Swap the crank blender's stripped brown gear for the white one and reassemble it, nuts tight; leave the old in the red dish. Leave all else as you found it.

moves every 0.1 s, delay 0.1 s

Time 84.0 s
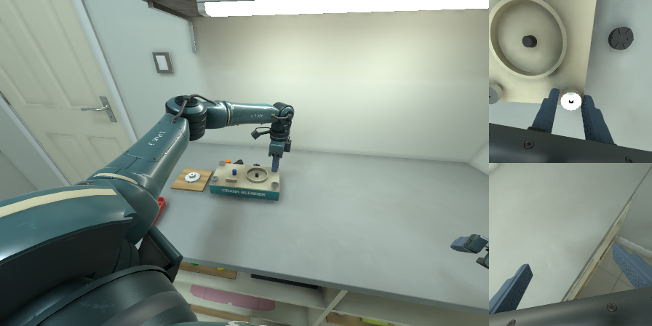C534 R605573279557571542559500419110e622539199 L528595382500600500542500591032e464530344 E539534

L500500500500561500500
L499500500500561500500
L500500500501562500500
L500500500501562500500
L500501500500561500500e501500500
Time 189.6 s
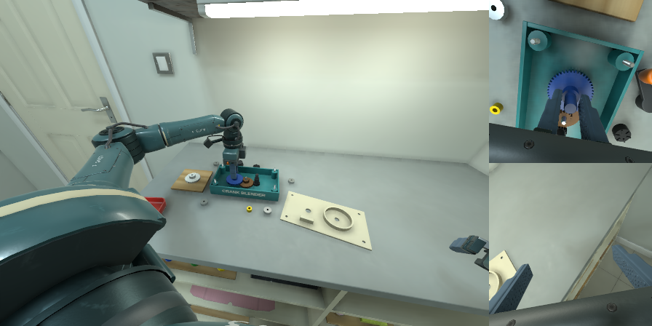C534 R605574279557571542559500419110e622539199 L488598376500600500517500599019e423546338 E539534

hold
hold
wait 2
L500486500
L500472499
L499462494
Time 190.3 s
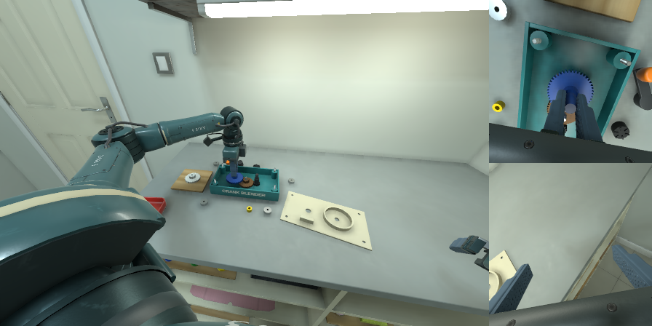C534 R605574279557571542559500419110e622539199 L488594376500600500517500599015e423546338 E539534

L497462487
L494471473
L492485460
L491495451
L490501449
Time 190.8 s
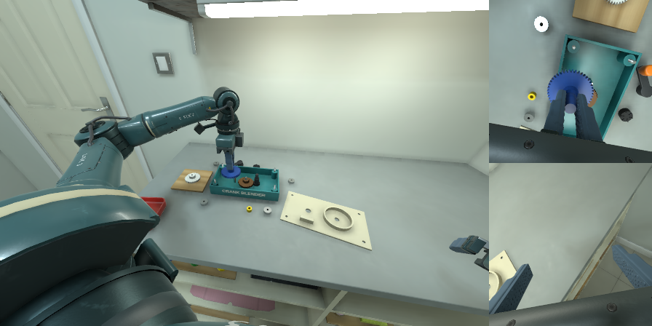C534 R605574279557571542559500419110e622539199 L486581365500600501517499599015e418542336 E539534

L491511454
L493521464
L496534479
L498541491
L499537497
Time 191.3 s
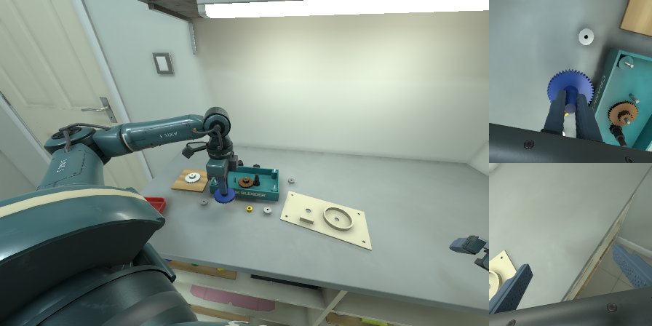C534 R605574279557571542559500419110e622539199 L482591344500600500517500599015e409543330 E539534

L500527499
L500517500
L500511500
L500505501
hold
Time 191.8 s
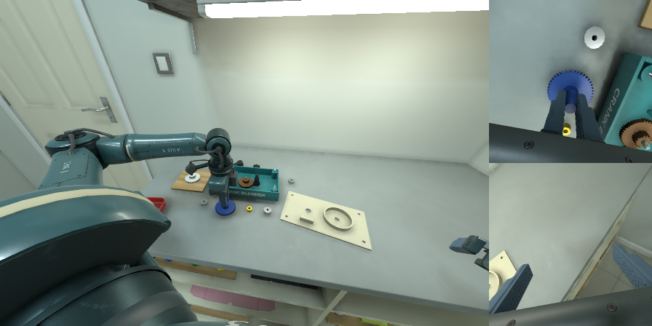C534 R605574279557571542559500419110e622539199 L482602344500600500517500599015e408545329 E539534

hold
L500502500500500501516
L500501501
L500500501500500500500
L500496500
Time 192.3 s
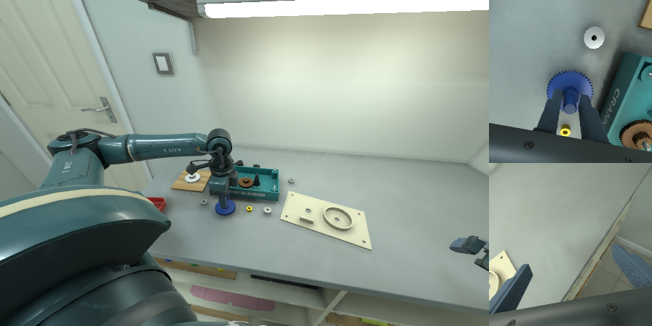C534 R605574279557571541559500419110e622539199 L482602344499600500517500599029e408545329 E539534

L500484499
L501472502500500500510
L507470512
L515475525e519496515
L523486539e530497520
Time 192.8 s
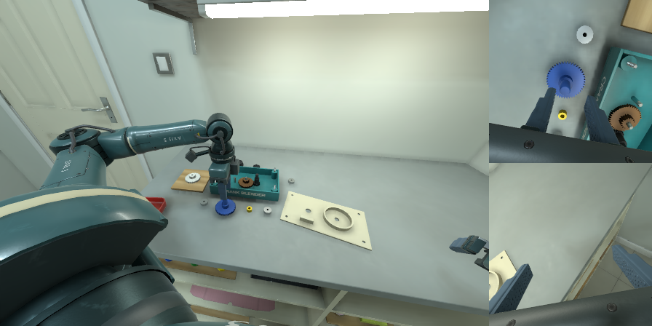C534 R605574279557571542559500419110e622539199 L484591347500600500517500599041e410544330 E539534

L527495548e535501521
L529500551e540502521
L527502547
L520509534
L510516519
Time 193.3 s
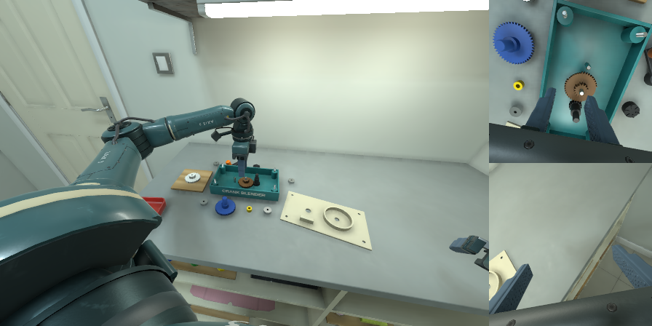C534 R605574279557571542559500419110e622539199 L497589371500600499517501599041e428544340 E539534

L503513507
L501505502
hold
hold
L500513500
L500524500
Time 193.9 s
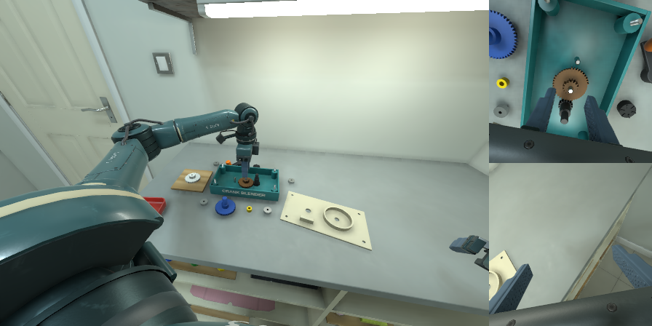C534 R605574279557571542559500419110e622539199 L499593374500600500517500599041e432545342 E539534

L500526500
L500520501
L500511500
L500504500
hold
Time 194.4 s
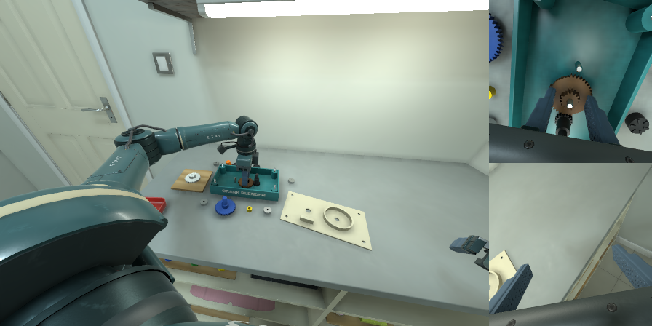C534 R605574279557571542559500419110e622539199 L499603374500600500517500599041e432549341 E539534

L500500500501500500460
hold
hold
hold
hold
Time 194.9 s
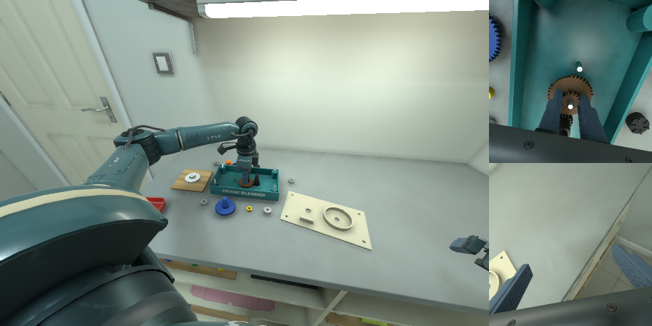C534 R605574279557571542559500419110e622539199 L499604374500600501517499599021e432549341 E539534

hold
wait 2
L500485500
L499469500
L495458498
L488459494
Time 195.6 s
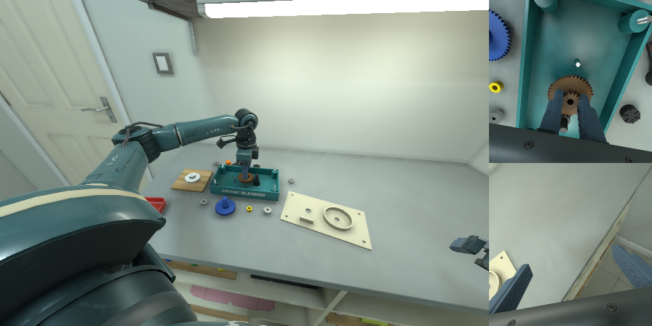C534 R605574279557571542559500419110e622539199 L499595374500600501517499599021e432547341 E539534

L472472487499500500500
L456488480
L448498476
L446500475
L446501475
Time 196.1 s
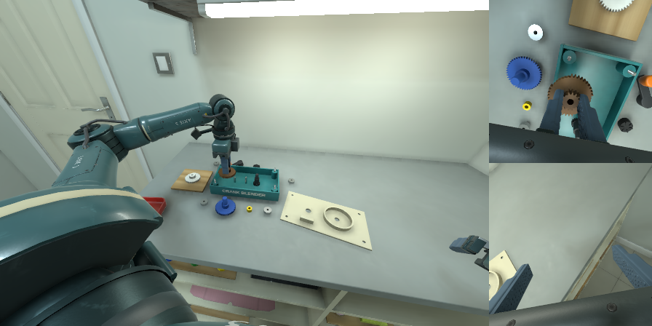C534 R605574279557571542559500419110e622539199 L480585365500600500517500599021e416543334 E539534

L446501475
L446501476
L446500476
L446500475500500500500e465495447
L446500475e470498444
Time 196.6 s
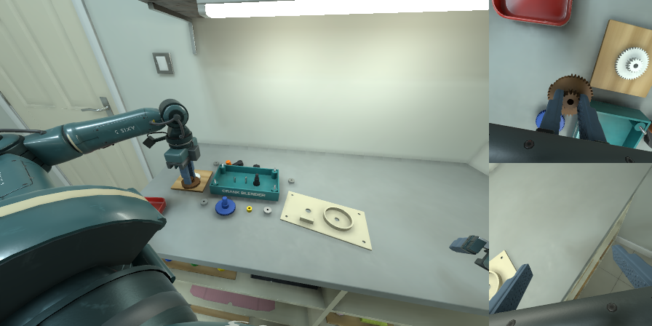C534 R605574279557571542559500419110e622539199 L451586352500600500517500599021e392539312 E539534

L446500475e476499443
L446500476e482498444
L447501476e487500445
L450503478e491500447
L465510484e496499463
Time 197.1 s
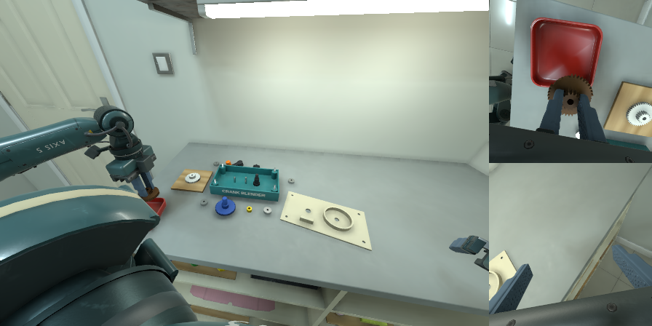C534 R605574279557571542559500419110e622540199 L422586340501600500517500599021e379539281 E539534

L481515492e499502482
L494511498e499501493
L498504500
hold
hold
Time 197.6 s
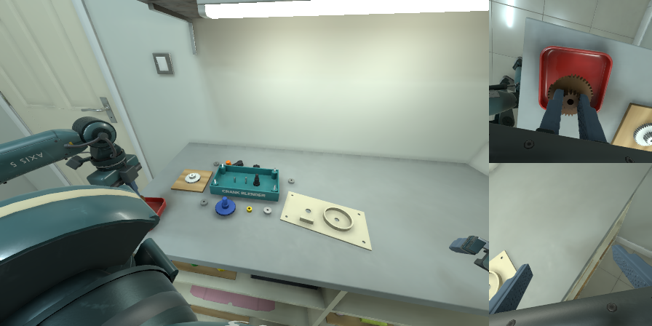C534 R605574279557571542559500419110e622539199 L415591336500600500517500599021e378539271 E539534

L500511502
L500522504
L500529504
L500529503e500503504
L500523501e500505503
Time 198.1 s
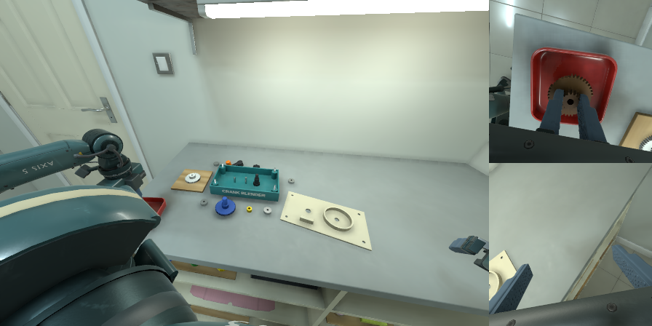C534 R605574279557571542559500419110e622539199 L415600338500600500517500599021e378539272 E539534

L500515500
L500510500
L500508500
L500505500
hold
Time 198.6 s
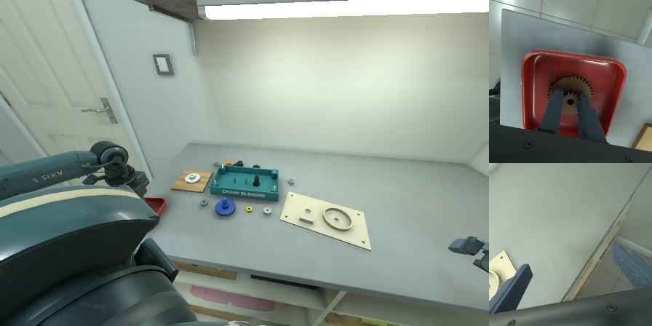C534 R605575279557571542559500419110e622540199 L414606338500600500517500599021e378540273 E539534

hold
L500503500500500500517
L500501500
L500499500
L500495500
L500485500
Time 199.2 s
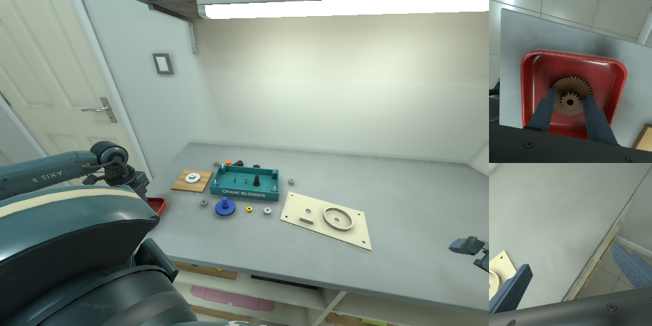C534 R605575279557571542559500419110e622540199 L415606338500600500517500599038e378540273 E539534

L502474503
L510472514e502501518
L519478528e504504536
L526489540500500500503
L530496546
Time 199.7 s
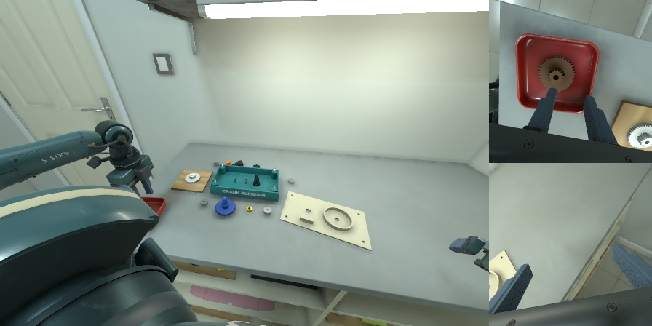C534 R605574279557571542559500419110e622540199 L419595344500600500517500599038e379540280 E539534

L533500549
L534500550
L533500549
L531500547
L526500540
